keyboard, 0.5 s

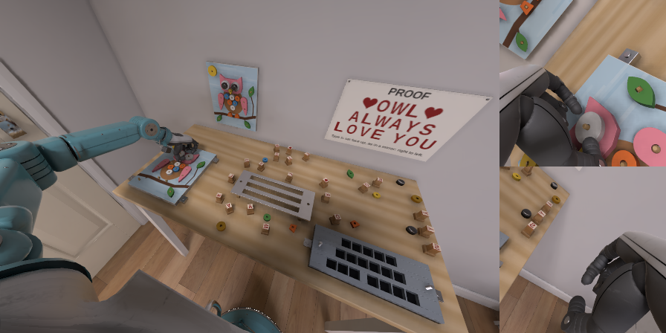R 531 354 -39, 0 100 0, 54 0 84, 9, tips 18 29 106, 18 64 108, 7 43 74. L -265 490 535, 0 100 0, -56 0 -83, 22, tips 17 -21 107, 17 -71 108, 7 -45 63. Base. Head 23 46. Camera 520, 0 72 70, 100 0 0

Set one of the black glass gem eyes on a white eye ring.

L> r5 z4 index -1 -2 0 middle 0 0 9
